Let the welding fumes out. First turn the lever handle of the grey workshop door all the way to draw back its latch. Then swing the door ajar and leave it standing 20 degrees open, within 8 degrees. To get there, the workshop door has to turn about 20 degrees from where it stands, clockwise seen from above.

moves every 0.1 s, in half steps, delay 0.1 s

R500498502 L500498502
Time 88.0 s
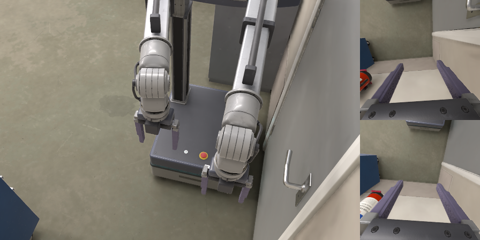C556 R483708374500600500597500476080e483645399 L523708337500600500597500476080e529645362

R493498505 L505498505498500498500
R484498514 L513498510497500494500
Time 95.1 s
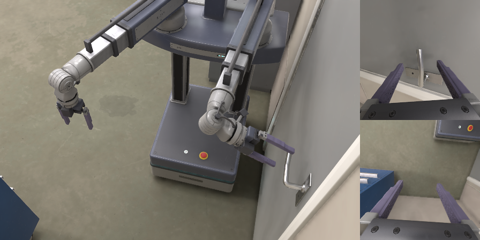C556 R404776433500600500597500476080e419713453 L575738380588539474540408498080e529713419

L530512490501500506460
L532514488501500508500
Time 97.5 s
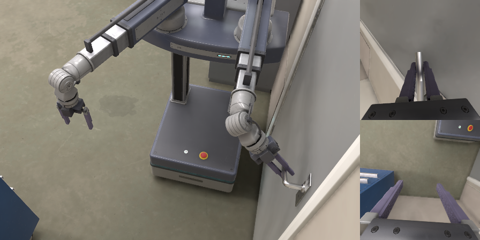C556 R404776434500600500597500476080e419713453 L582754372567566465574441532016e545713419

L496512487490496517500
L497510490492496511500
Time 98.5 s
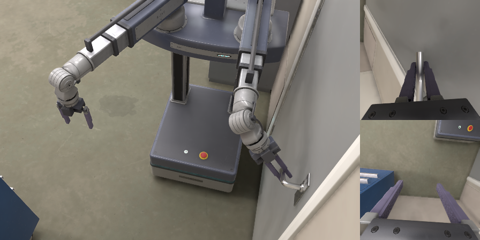C556 R404776434500600500597500476080e420713453 L580756372562568461579450536016e547713420

L453510506497506510500
L440510510497508508500
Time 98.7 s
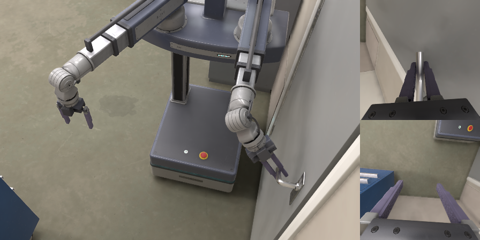C556 R404776434500600500597500476080e420713453 L576756373561568460579450534016e545713421

L431508517499510506500
L428504525502512502500
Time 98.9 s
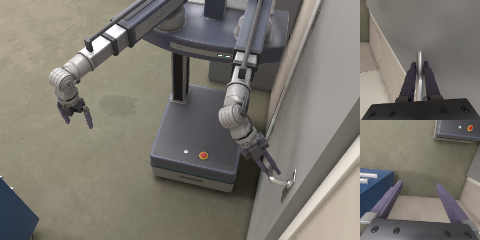C556 R404776434500600500597500476080e420713453 L570756375559568457581450531016e541713424

L431496533507512491500
L440488539513510481500
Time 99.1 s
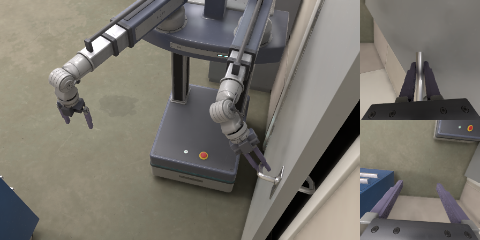C556 R404776434500600500597500476080e420713453 L562756378558568455581448526016e537713428

L450478542516510474500
L456474543518512470500
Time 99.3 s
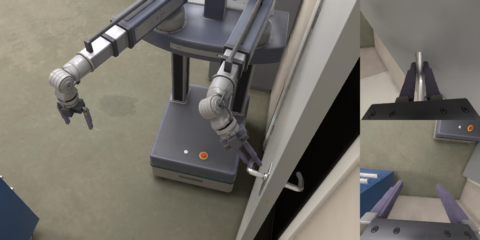C556 R404776434500600500597500476080e420713453 L557754382561565456578441521016e530713432

L461470539518516470500
R500498500 L465468536516518470500
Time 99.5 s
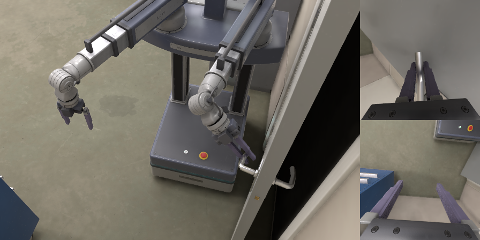C556 R404776434500600500597500476080e420713453 L552752386566562457573432513016e524713435

L467464534517520466500
L465462534517522466500
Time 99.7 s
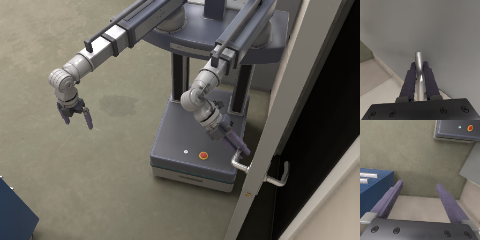C556 R404776434500600500597500476080e420713453 L548750390569558457567426505016e520713437

L461462535517524466500
L459464535514526468500
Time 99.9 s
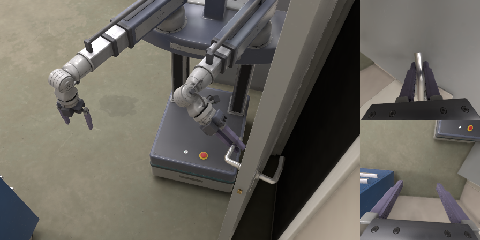C556 R404776434500600500597500476080e419713453 L544747393571554455559419496016e515713441

L457468535512524473500
L462474531509522479500
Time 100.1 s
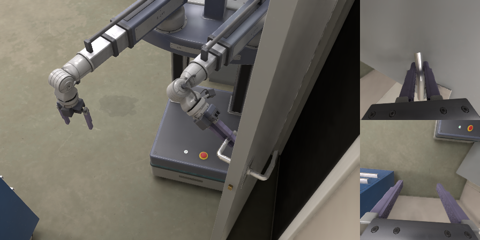C556 R404776434500600500597500476080e419713453 L540744397573550452551415488016e511713445

L471482524506516487500
L484488514
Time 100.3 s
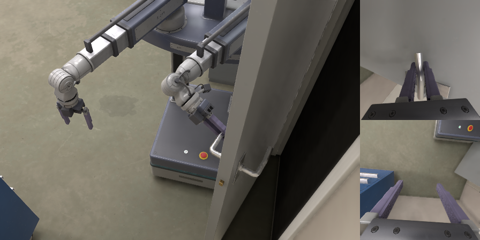C556 R404776434500600500597500476080e419713453 L535743400572547450545412483016e508713449

L495490505501506494500
hold
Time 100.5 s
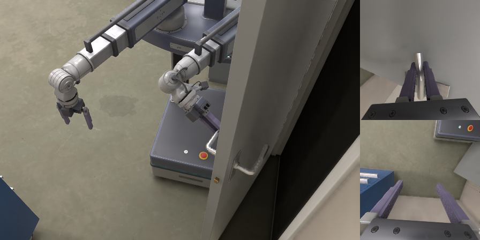C556 R404776434500600500597500476080e419713453 L534743401572547449544412482016e506713451

hold
L504492501499504496540
L502492500498504498540
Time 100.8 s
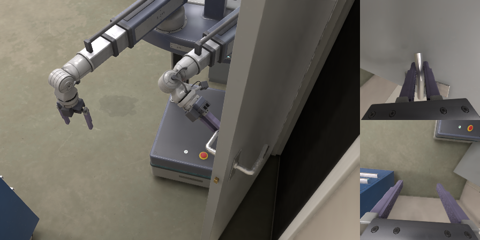C556 R404776434500600500597500476080e419713453 L534743401572546449543412481016e506713452

L502492500498504498540
L502492502499504496540
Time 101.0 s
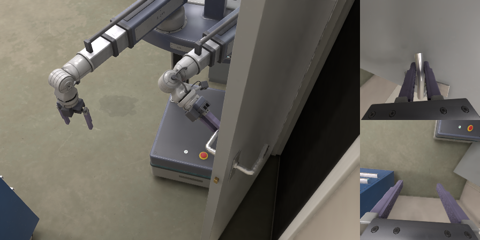C556 R404776434500600500597500476080e419713453 L534742401572546448543412481022e506713452

L497490504499502496540
L491490509499500496540
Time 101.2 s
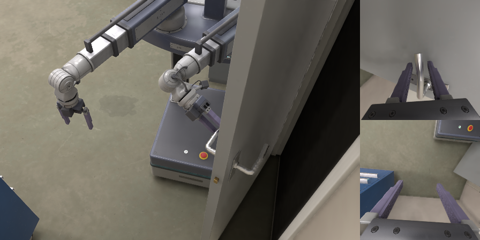C556 R404776434500600500597500476080e419713453 L534742402572545447542411481040e506713452

L478484515497500494536
L467478524493500491500
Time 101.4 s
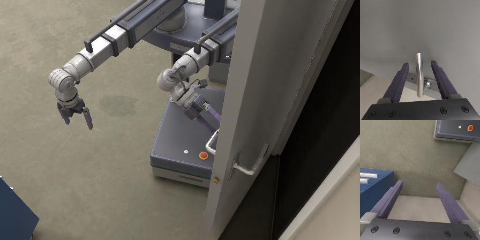C556 R404776434500600500597500476080e419713453 L532741403573544447541410482058e505713453

L455474532493498491500
L451474538493498491500
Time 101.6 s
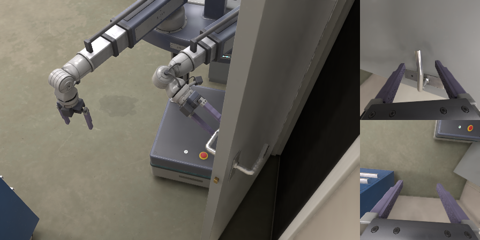C556 R404776434500600500597500476080e419713453 L528739405574540446538409484076e502713455

L451476536493500491500
L455480532495500491500
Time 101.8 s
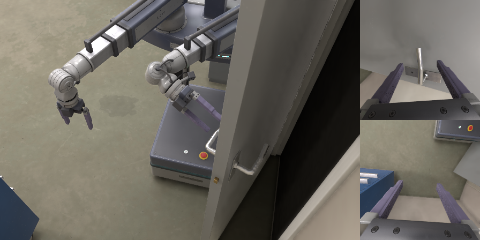C556 R404776434500600500597500476080e419713453 L523736409576536445535407486080e497713458

L467486524
L478490515499498496500
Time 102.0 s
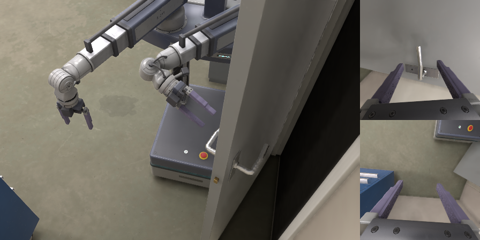C556 R404776434500600500597500476080e419713453 L519734412576533445532406488080e492713461

hold
L498498502
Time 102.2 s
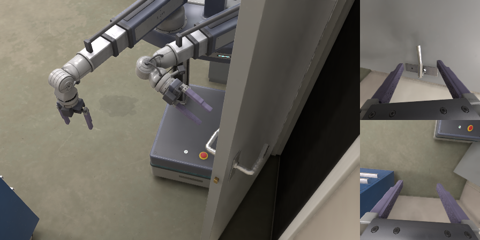C556 R404776434500600500597500476080e419713453 L517734414577532445531406488080e490713462

hold
hold
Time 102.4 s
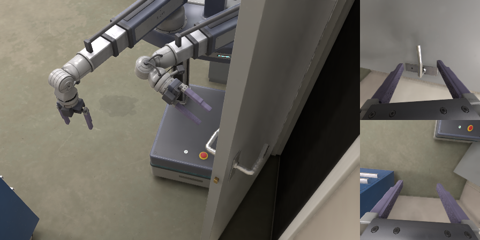C556 R404776434500600500597500476080e419713453 L517734414577532445531406488080e489713462

hold
hold
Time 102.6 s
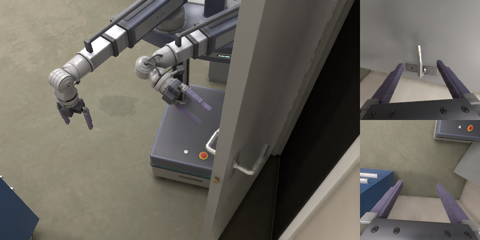C556 R404776434500600500597500476080e419713453 L517734414577532445531406488080e489713462

hold
hold
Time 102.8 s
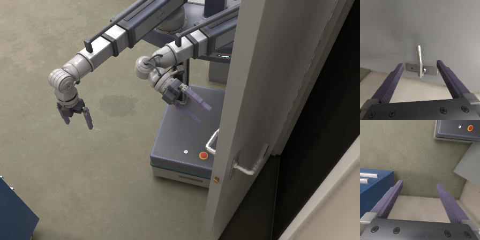C556 R404776434500600500597500476080e419713453 L517734414577532445531406488080e489713462

hold
hold
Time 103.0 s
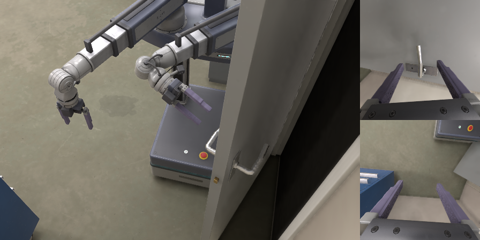C556 R404776434500600500597500476080e419713453 L517734414577532445531406488080e489713462

done
